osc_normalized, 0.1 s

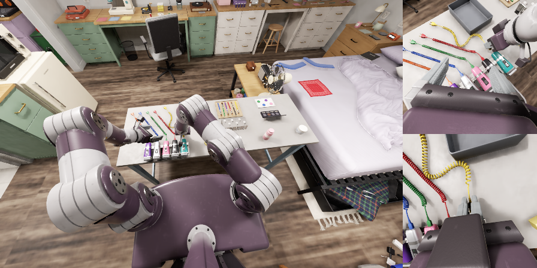R 520 53 839, 40 3 -92, -2 -100 -5, 11. L 461 211 975, 53 -43 -73, -71 -69 -11, 94. Camera 11 -7 1641, 52 -7 -85, -13 -99 0

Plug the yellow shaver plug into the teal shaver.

[-0.017, 0.008, 0.006, 0.000, 0.016, 0.014, 1.00, 0.000, 0.000, 0.000, 0.000, 0.000, 0.000, -1.00]
